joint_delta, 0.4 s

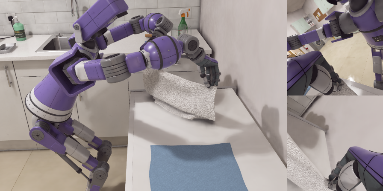R joints 150 51 -106 76 103 -58 -28, 658 -289 201, 24 -24 -94, 69 72 -1, 0, tips 15 31 124, 22 46 124, 5 45 124, -13 46 122. L joints 138 29 -87 95 -33 78 114, 389 -24 201, -12 -14 -98, 66 73 -18, 3, tips 15 -37 125, 22 -50 125, 4 -59 124, -12 -51 121. Torso joints 339. Camera 375 -1399 712, 0 89 -45, 100 -2 -3

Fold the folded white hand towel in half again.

R541521566450512385450500t501515496i498493497m500497498r500500500 L569431533447552524551497t502482494i498511496m500500500r500501499 T499
